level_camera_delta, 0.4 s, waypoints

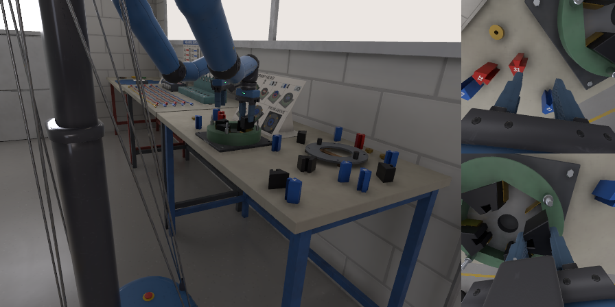R 79 287 1243, 0 100 0, 72 0 -70, 37. L -41 273 1470, 0 100 0, -37 0 -93, 48. Base. Camera 402, 1 34 94, 100 -4 0

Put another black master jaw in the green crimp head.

R499501508500491500489 L500499499500500500500 B500500500
